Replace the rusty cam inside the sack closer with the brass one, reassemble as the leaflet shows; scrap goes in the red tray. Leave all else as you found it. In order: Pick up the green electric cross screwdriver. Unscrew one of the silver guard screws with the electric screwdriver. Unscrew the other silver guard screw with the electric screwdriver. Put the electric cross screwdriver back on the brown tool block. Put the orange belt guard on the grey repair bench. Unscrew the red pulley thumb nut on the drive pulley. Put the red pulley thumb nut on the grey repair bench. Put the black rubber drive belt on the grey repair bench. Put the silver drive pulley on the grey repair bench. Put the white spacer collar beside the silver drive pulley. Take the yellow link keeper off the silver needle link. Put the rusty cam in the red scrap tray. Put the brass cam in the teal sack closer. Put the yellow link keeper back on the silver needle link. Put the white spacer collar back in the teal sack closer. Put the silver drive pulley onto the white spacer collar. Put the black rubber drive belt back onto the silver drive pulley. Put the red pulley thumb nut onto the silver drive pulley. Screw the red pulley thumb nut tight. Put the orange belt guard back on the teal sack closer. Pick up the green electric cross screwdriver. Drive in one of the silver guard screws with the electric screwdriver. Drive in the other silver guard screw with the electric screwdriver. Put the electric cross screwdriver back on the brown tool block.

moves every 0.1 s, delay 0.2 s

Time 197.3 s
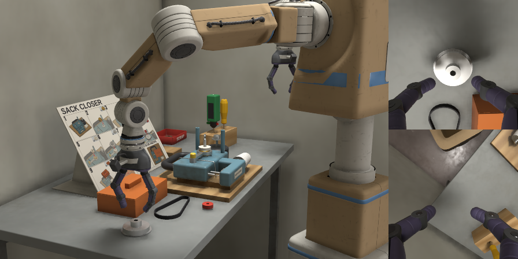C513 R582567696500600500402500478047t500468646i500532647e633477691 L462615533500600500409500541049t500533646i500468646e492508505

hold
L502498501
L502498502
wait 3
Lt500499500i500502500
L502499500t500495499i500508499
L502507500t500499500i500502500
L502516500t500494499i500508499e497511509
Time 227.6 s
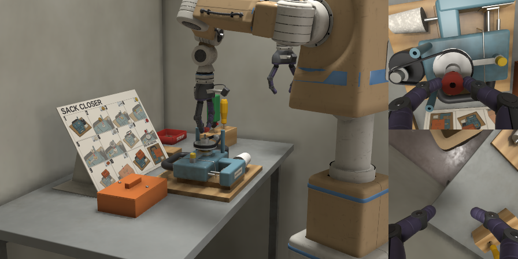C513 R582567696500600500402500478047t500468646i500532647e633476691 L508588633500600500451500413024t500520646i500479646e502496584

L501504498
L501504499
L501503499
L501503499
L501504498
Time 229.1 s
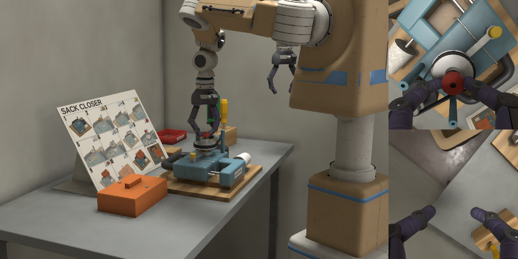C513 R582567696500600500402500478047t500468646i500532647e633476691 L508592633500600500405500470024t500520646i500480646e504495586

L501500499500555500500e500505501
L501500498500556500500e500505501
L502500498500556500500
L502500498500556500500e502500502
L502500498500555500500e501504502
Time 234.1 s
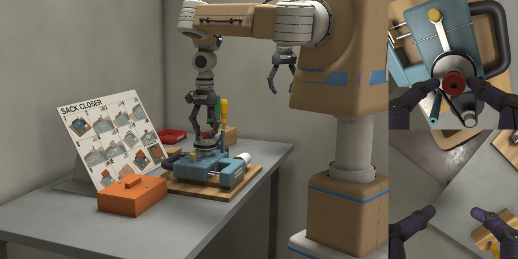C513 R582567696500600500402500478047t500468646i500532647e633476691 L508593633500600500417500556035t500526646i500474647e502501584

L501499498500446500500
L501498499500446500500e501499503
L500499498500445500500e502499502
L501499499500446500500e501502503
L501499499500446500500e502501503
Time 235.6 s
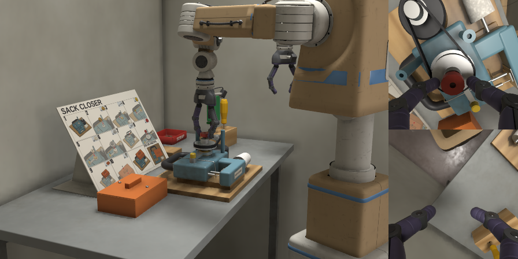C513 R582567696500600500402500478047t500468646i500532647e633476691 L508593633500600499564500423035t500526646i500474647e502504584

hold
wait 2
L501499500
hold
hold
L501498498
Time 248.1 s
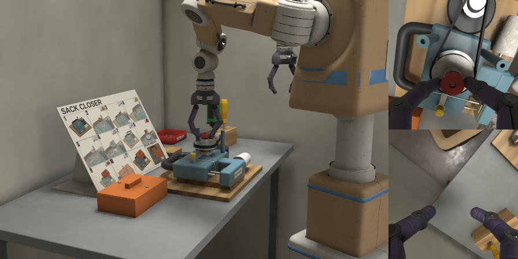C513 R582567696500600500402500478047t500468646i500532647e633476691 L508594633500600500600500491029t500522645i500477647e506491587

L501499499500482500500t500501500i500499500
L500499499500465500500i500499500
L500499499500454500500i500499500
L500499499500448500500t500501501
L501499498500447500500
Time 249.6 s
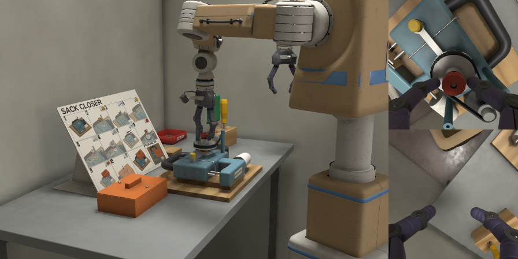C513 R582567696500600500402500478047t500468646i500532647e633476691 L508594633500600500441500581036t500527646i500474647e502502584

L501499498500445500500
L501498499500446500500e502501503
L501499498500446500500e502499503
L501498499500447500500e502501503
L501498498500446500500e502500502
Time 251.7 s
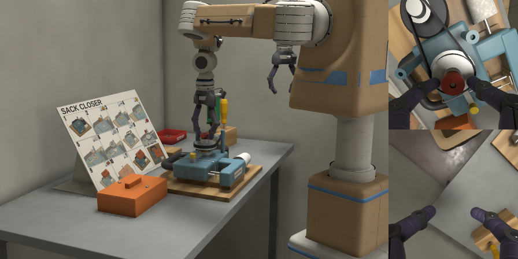C513 R582567696500600500402500478047t500468646i500532647e633476691 L508594633500600499566500425035t500526646i500475647e502503585

L501499498501518500500t500496500i500500499
L501499498500535500500t500498499i500505498
L501499499500546500500t500493497i500515495e505490505
L501499499500552500500t500488495i500523492
L501498499500554500500t500486495i500524491
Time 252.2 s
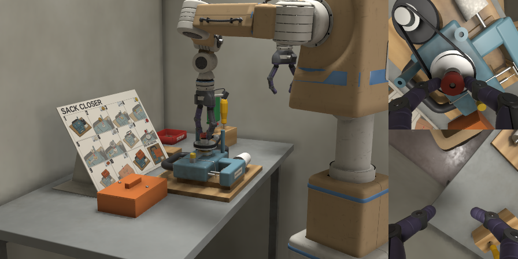C513 R582567696500600500402500478047t500468646i500532647e633476691 L508594633500600500544500410028t500521646i500477647e502502585

L501498498500555500500i500522491
L501498498500555500500e506489505
L501498498500554500500
L501498498500553500500i500521492e503497503
L501498498500555500500e502500502
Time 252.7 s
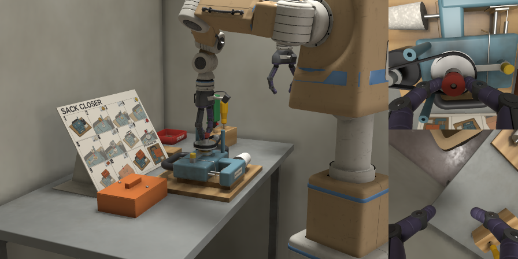C513 R582567696500600500402500478047t500468646i500532647e633476691 L508594633500600500457500410025t500521645i500480646e504495586

L501498498500554500500e501501501
L501498499500554500500
L501498499500555500500e501502502
L501498499501555500500e500504501
L501498499501554500500
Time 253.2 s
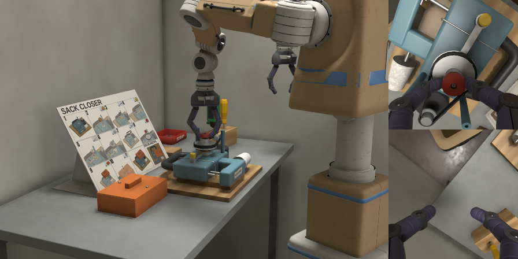C513 R582567696500600500402500478047t500468646i500532647e633476691 L508594633500600500400500498025t500521645i500480646e505494587

L501498499500554500500e502500502
L501498499500554501500e501505502
L501498499500554501500
L501498499500555500500e502501502
L502498499500554500500e500505501
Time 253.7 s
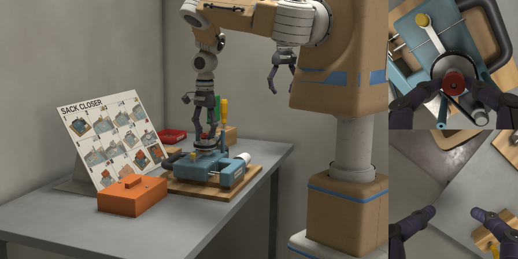C513 R582567696500600500402500478047t500468646i500532647e633476691 L508594633500600500446500584025t500521645i500480646e505494587

L501498499500554500500
L502499499500555500500e502499502
L502498499500554500500e501502501
L502498499500554500500e500504501
L502498499500555500500
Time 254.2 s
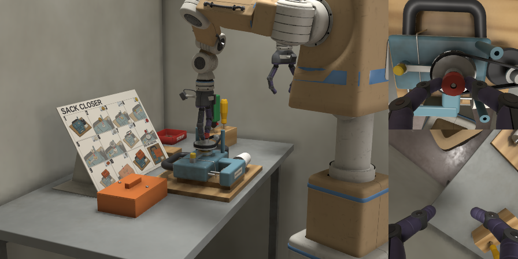C513 R582567696500600500402500478047t500468646i500532647e633476691 L508594633500600500543500590025t500521645i500480646e505494587

L502499498500554499500e503498503
L502498498500549500500
L501498498500543500500
L501498498500525500500
hold
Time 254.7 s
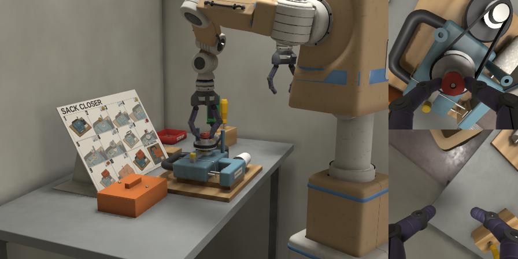C513 R582567696500600500402500478047t500468646i500532647e633476691 L508594633500600500599500513025t500521645i500480646e506492587

hold
L501498498500500500500
hold
hold
Lt500489496i500517494
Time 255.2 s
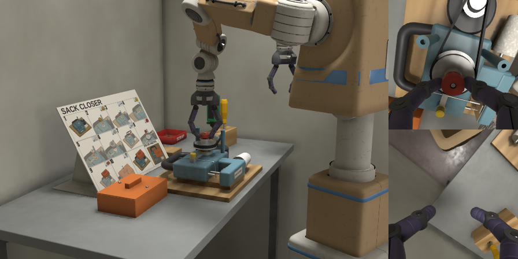C513 R582567696500600500402500478047t500468646i500532647e633476691 L508594633500600500600500491025t500521645i500480646e506491588

Lt500496499i500506498
Lt500501500i500499500
Lt500503500i500497500
Lt500504500i500497500
L501499499500497500500
L501499499500482500500
L501499499500465500500i500498500
L500499498500454500500t500501500
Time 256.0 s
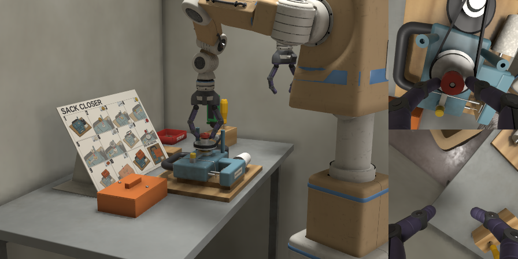C513 R582567696500600500402500478047t500468646i500532647e633476691 L508594633500600500600500491032t500524646i500476647e506491588

L500499498500448500500
L500499498500445500500
L500499499500445500500
L501499499500447500500
L501499499500447500500
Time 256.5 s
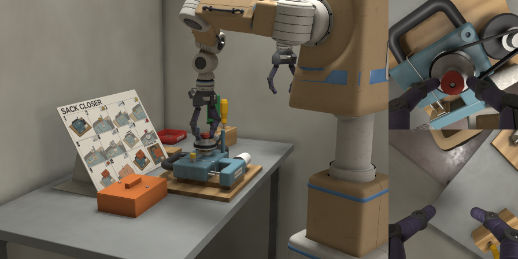C513 R582567696500600500402500478047t500468646i500532647e633476691 L508594633500600500579500561036t500526646i500474647e504496586

L501498498500446501500
L501499498500446500500e500507500
L501499498500446500500
L501498499500446500500e501501503
L501498499500445500500
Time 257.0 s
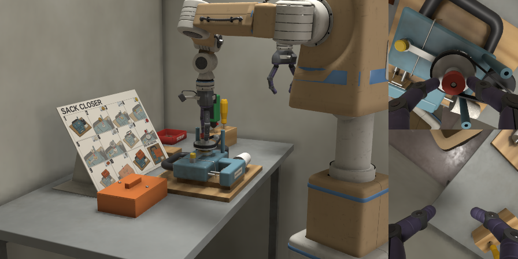C513 R582567696500600500402500478047t500468646i500532647e633476691 L508594633500600500490500599036t500526646i500474647e502502585

L501498499500446500500e502499503
L501499498500445500500e502498503
L501499498500446500500e502498503
L501499498500447500500
L500499499500447500500e502504502
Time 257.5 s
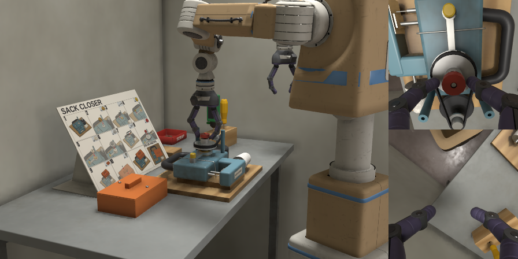C513 R582567696500600500402500478047t500468646i500532647e633476691 L508594633500600500406500534036t500526646i500474647e502502585

L500499499500446500500e502499504
L501498499500445500500e503499503
L501498498500445500500e501500503
L501499498500445499500e501500502
L501499498500447500500
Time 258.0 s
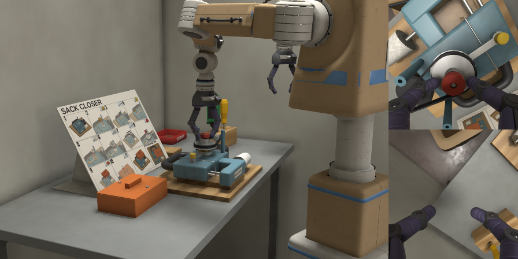C513 R582567696500600500402500478047t500468646i500532647e633476691 L508594634500600500421500439036t500526646i500474647e502502585

L501499499500447500500e501503503
L500499498500446500500e502501501
L500498499501446500500e500499501
L501498499501451500500
L501498498500457500500
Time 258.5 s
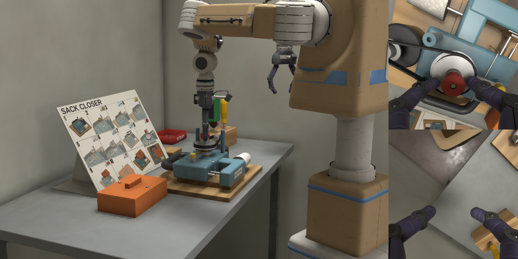C513 R582567696500600500402500478047t500468646i500532647e633476691 L508594633500600500510500401036t500526646i500474647e502502585

L501499498500473500500
hold
L501499499500499500500
hold
hold
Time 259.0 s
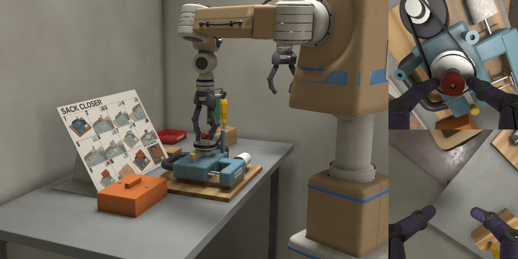C513 R582567696500600500402500478047t500468646i500532647e633476691 L508594633500600500565500424036t500526646i500474647e502504584

Lt500496501i500506500
hold
Lt500495500
Lt500494500i500501500
Lt500498499i500502499
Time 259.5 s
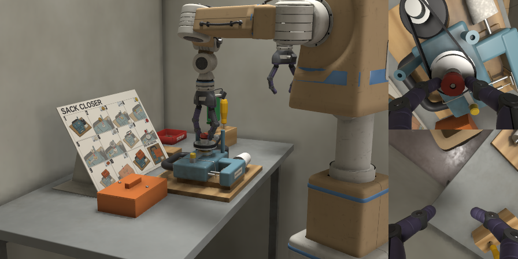C513 R582567696500600500402500478047t500468646i500532647e633476691 L508594633500600500565500424029t500523647i500478647e502504584

L501498498500503500500t500487495i500520493
L501498499500518500500t500476489i500536482
L501498499500535500500t500469483i500545472e503490505
L501498499500545500500i500544473
L501498499500550500500t500469484
L501497499500553500500
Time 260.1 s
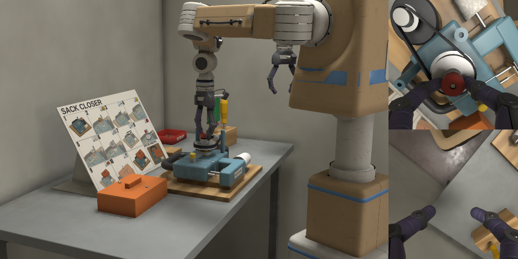C513 R582567696500600500402500478047t500468646i500532647e633476691 L508594633500600500542500409023t500520646i500480646e502502585

L501497499500555500500t500470484
L501498499500553500500e504489504
L501498499500554500500
L501498499500554500500
L502498499500553500500
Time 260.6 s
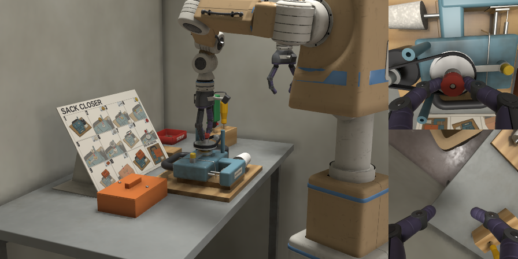C513 R582567696500600500402500478047t500468646i500532647e633476691 L508594633500600500449500414023t500519645i500480646e504497586

L502497499500553500500e502500502
L502498499500554500500
L502498499500553500500e502500502
L502498499500553500500e500504501
L502498499500549500500
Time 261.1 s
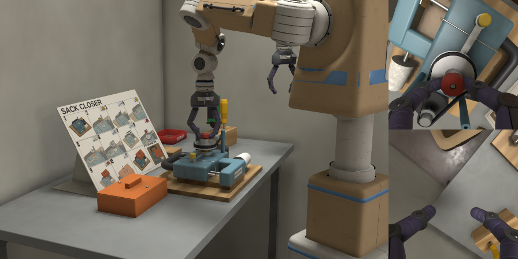C513 R582567696500600500402500478047t500468646i500532647e633476691 L508595633500600500400500497023t500519645i500480646e505494587

L502498499500543500500e500503501
L502498498500533500500
L502498498500523500500
L502497498500519500500
L502497498500518500500e499504500
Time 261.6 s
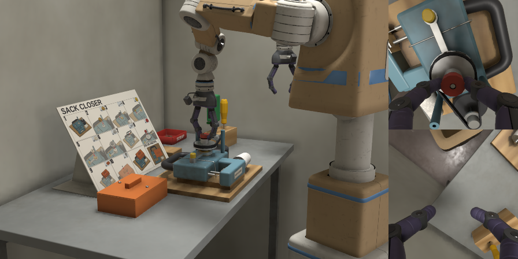C513 R582567696500600500402500478047t500468646i500532647e633476691 L508595633500600500431500572023t500519645i500480646e505494587

L502498498500517500500
L502498498500517500500
L502497498500518500500
L502497498500518500500e501502501
L502498498500517500500
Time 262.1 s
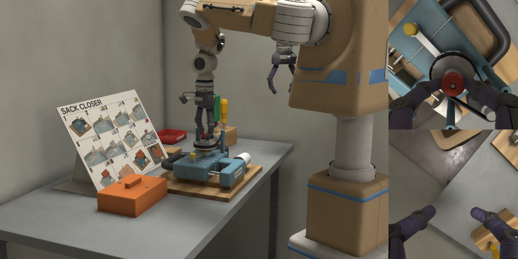C513 R582567696500600500402500478047t500468646i500532647e633476691 L508595634500600500460500592023t500519645i500480646e505494587

L502498498500517500500
L502497498500518500500
L502497498500518500500e500502501
L502498498500518500500
L502498498500517500500
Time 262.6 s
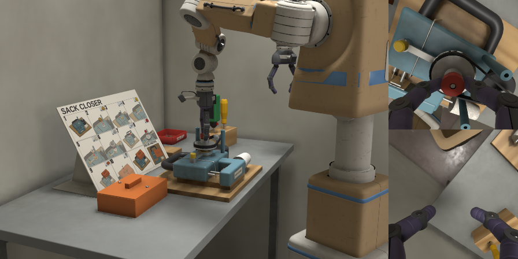C513 R582567696500600500402500478047t500468646i500532647e633476691 L508595634500600500489500599023t500519645i500480646e505493587

L502497498500518500500
L502497498500518500500e501503501
L502497498500517500500e499507500
L502497498500517500500
L502498498500518500500
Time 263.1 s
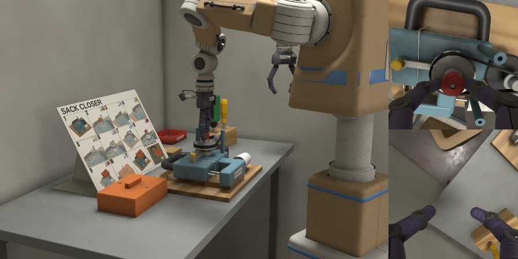C513 R582567696500600500402500478047t500468646i500532647e633476691 L508594634500600500523500597023t500519645i500480646e505494587

L502497498500518500500
L501497498500518500500
L501498498500517500500e499505500
L501497498500513500500
L501498498500495500500e503499503
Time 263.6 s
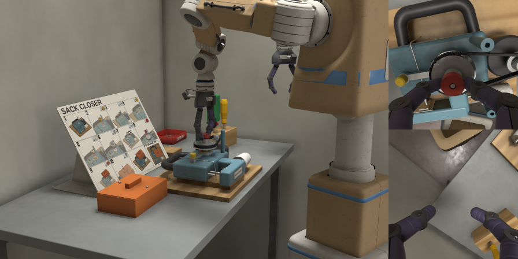C513 R582567696500600500402500478047t500468646i500532647e633476691 L508595634500600500556500583023t500519645i500480646e505493587

hold
hold
hold
hold
Lt500481492i500529487
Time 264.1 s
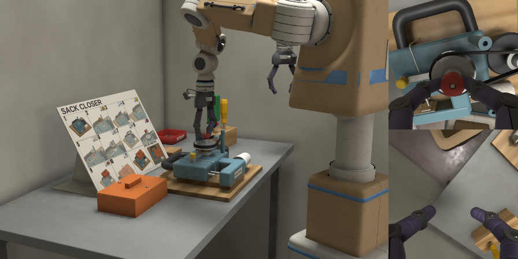C513 R582567696500600500402500478047t500468646i500532647e633476691 L508595634500600500558500582023t500519645i500480646e505493587

Lt500497499i500506499
Lt500502500i500499500e499506500
Lt500503500i500497500
L501499499t500507500i500493500
Lt500508500i500492500
L500499499500499500500t500506500i500494500
L500498498500498500500t500502500i500498500
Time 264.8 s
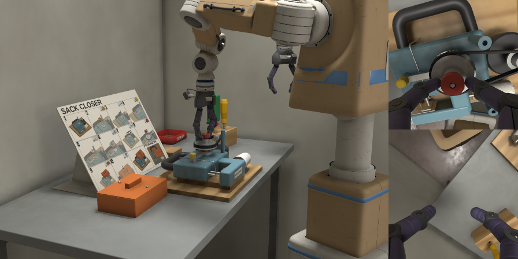C513 R582567696500600500402500478047t500468646i500532647e633476691 L508594634500600500558500582035t500526646i500475647e505495587

L501494498500496500500
L501488499500495500500
L501480499500492500500
L500475498500488500500
L496474494500485500500
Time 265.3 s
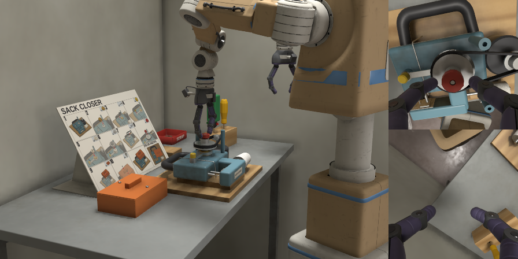C513 R582567696500600500402500478047t500468646i500532647e633476691 L508591634500600500552500585042t500529646i500471647e505493586

L492477489500483500500
L484488482500481500500
L476498475500481500500
L473503471500481500500
L473504470500481500500
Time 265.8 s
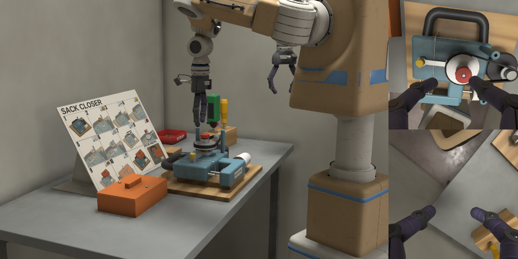C513 R582567696500600500402500478047t500468646i500532647e633476691 L503582628500600500524500597042t500529646i500471647e501488580

L474504471500482500500
L474503472499481500500
L474503472499481500500
L474503471500481500500
L473504470500481500500
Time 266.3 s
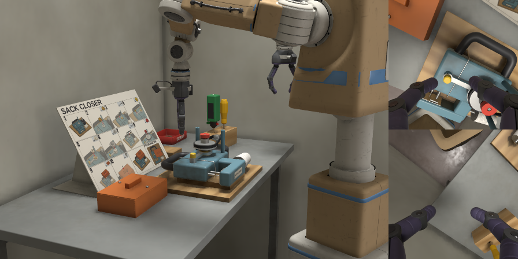C513 R582567696500600500402500478047t500468646i500532647e633476691 L489584615500600500491500600042t500529646i500471647e492490565

L474504472500482500500
L474503472500481500500
L474503472500481501500
L474503473500482501500
L474503472500481500500
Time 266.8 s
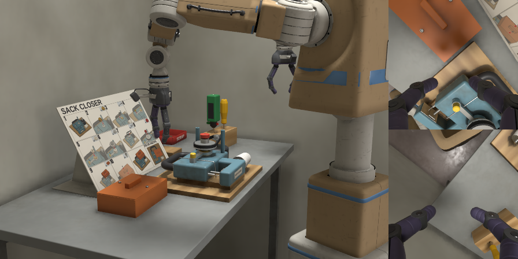C513 R582567696500600500402500478047t500468646i500532647e633476691 L473587598501600500454500589042t500529646i500471647e487493552

L477505474500481500500
L478508476499481501500
L482513481499481501500
L487517485500482500500
L492522489500483500500
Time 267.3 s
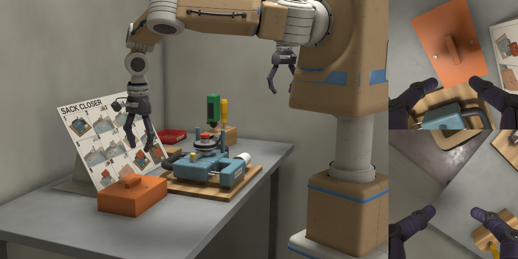C513 R582567696500600500402500478047t500468646i500532647e633476691 L459591584500600500426500567042t500529646i500471647e485497543

L495524493500483501500
L498521497500487501500
L501514499500492501500
L502507499500496501500
L502501500
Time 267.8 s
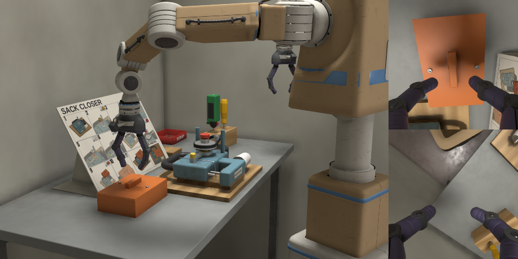C513 R582567696500600500402500478047t500468646i500532647e633476691 L455603580501600500410501543042t500529646i500471647e485505543

hold
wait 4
L503497500
hold
hold
hold
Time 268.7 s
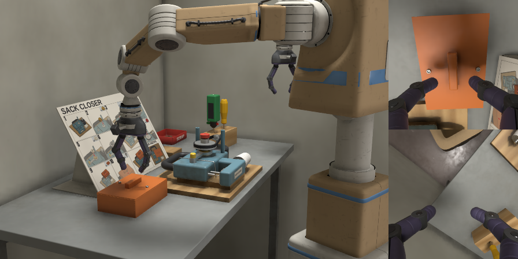C513 R582567696500600500402500478047t500468646i500532647e633476691 L455604580500600500409500541042t500529646i500471647e485507543

L502498500500499500500t500496500i500505500
hold
Lt500496500i500505500
L502500500t500499500i500502499
L502508500t500492498i500513496
L502516500t500498500i500502500
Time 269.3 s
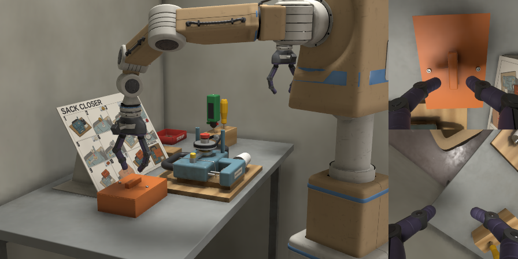C513 R582567696500600500402500478047t500468646i500532647e633476691 L455604580500600500409500541033t500525646i500476647e485507543

L502520499t500490497i500515495
L502519499t500502501i500496502
L501513500
L501505500i500491503
L502500500i500496501
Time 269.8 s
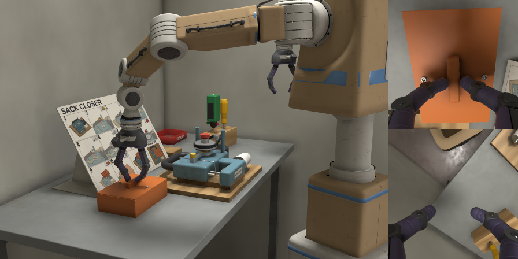C513 R582567696500600500402500478047t500468646i500532647e633476691 L455613580501600500409501541015t500518644i500486644e485512546

hold
hold
Lt500496500i500504500
hold
Lt500496500i500505500
Lt500496500i500505500
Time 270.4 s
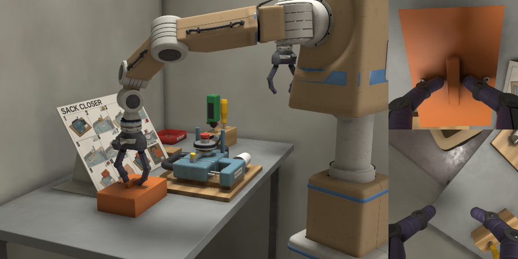C513 R582567696500600500402500478047t500468646i500532647e633476691 L455615580500600500409500541024t500521646i500480646e486513547

Lt500496500i500504500
Lt500496500i500504500
Lt500501500i500505500
Lt500495498i500508497
Lt500484492i500523488
L501497500t500473486i500535478
L502488500t500472484i500537475
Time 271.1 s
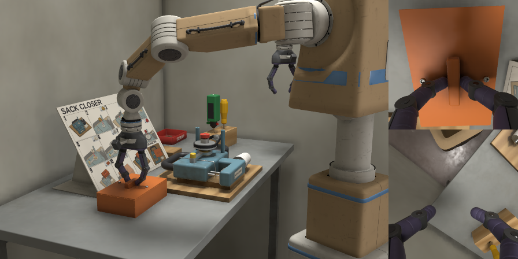C513 R582567696500600500402500478047t500468646i500532647e633476691 L455615580500600500409500541013t500516646i500487647e486513547

L503476501i500537475
L505463503t500473485i500538475e498477496
L507454505e499472496
L509448507e499471497
L510445507
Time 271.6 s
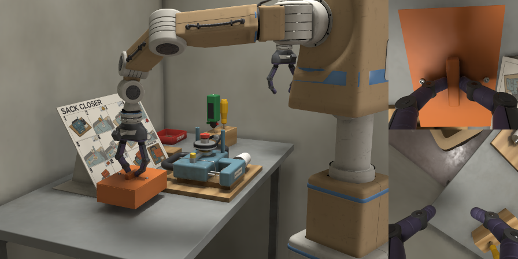C513 R582567696500600500402500478047t500468646i500532647e633476691 L455606581500600500409500541009t500513645i500488646e485507544

L512445511
L515449514e504474508
L521454521e506472516
L528463528e509471523
L534474535e509479528
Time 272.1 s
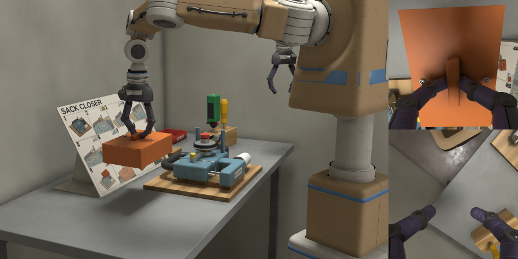C513 R582567696500600500402500478047t500468646i500532647e633476691 L460579587499600501409499541009t500513645i500488646e485492541

L537486538e510486533
L538494539e512489536
L538497539e513494537
L539498539e514498538
L539499540
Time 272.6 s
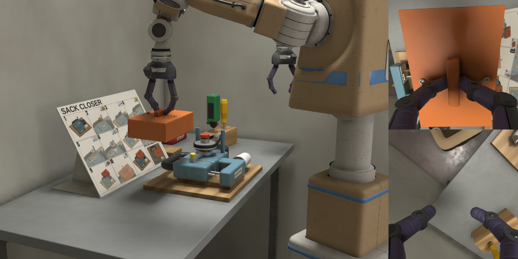C513 R582567696500600500402500478047t500468646i500532647e633476691 L475568603500600500409500540009t500513645i500488646e490481555

L539499540
L539499540
L538499539
L537499537501501500500
L533503533
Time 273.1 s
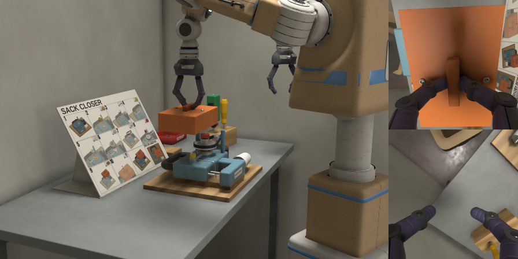C513 R582567696500600500402500478047t500468646i500532647e633476691 L498568627500600499409500540009t500513645i500488646e500481576

L528508528
L516518516
L506527504
L500528499
L499523498
